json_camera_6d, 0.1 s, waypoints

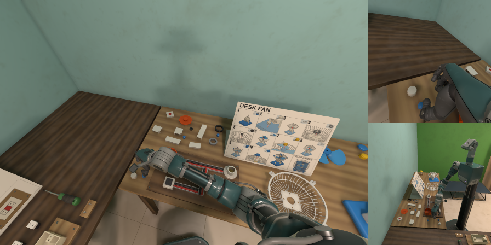R -205 209 695, -34 74 59, -53 -66 53, 27, tips 17 18 106, 16 76 107, 6 43 75, -10 40 66, -22 39 60. Base. Camera 726, 0 -66 -75
{"arm": {"position": [-0.205, 0.209, 0.695], "rotation": [-0.778, 0.135, -0.613, -0.531, -0.663, 0.527], "gripper": 0.027, "thumb": [0.017, 0.018, 0.106], "index": [0.016, 0.076, 0.107], "middle": [0.006, 0.043, 0.075], "ring": [-0.010, 0.040, 0.066], "little": [-0.022, 0.039, 0.060]}, "base": [0.000, 0.000, 0.000]}

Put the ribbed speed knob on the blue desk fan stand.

{"arm": {"position": [-0.218, 0.223, 0.708], "rotation": [-0.798, 0.097, -0.595, -0.502, -0.654, 0.566], "gripper": 0.027, "thumb": [0.016, 0.017, 0.106], "index": [0.016, 0.076, 0.107], "middle": [0.006, 0.044, 0.074], "ring": [-0.010, 0.040, 0.066], "little": [-0.020, 0.039, 0.060]}, "base": [0.000, 0.000, 0.000]}
